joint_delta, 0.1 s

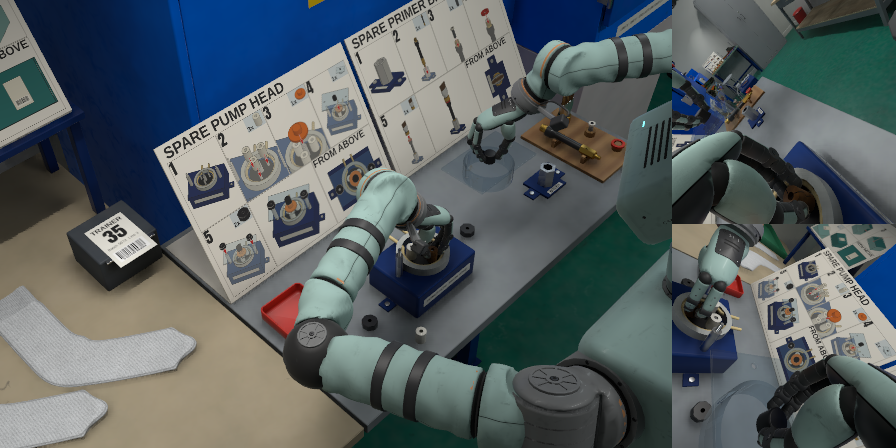R joints 93 84 -75 117 109 -59 34, 496 -198 162, 0 0 -100, 77 64 0, 14, tips 13 25 104, 20 51 105, 6 52 106. L joints 82 43 -63 99 121 -73 -8, 458 -8 92, 0 0 -100, 9 100 0, 10, tips 13 -27 104, 21 -50 105, 5 -51 105. Torso joints 228. Base. Camera -151 780 1160, 51 -48 -71, -70 -71 -3

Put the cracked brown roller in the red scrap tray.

R501501500501500500501486t502516495i498491497m499493497 L520510506503522488515490t501488496i498506498m500506498 B500500500
